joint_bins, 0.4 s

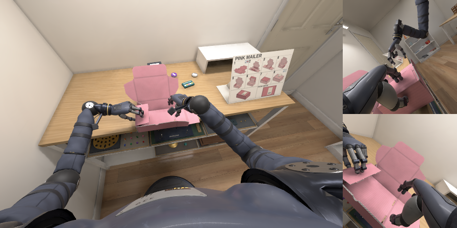R joints 20 27 -33 125 17 -78 35, 499 -93 919, 15 17 -97, 96 22 19, 64, tips 15 8 124, 24 87 126, 7 87 125, -10 40 66, -21 39 60. L joints 26 24 -16 80 97 -83 -78, 510 112 876, 1 -55 -83, 0 83 -55, 45, tips 15 -17 124, 24 -76 125, 6 -78 126, -10 -40 66, -22 -39 60. Torso joints 712. Base. Head -10 55. Camera 121 -13 1413, 57 -10 -81, -18 -98 0

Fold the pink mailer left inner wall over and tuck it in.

133 147 169 85 219 169 108 171 128 128 128 128 128 128 128 128 128 128 128 128 128 128 128 128 128 128 128 128 128 129 115 128 128 128 128 128 128 128 129 127 128 128 128 128 128 128 127 128 128 128 128 128
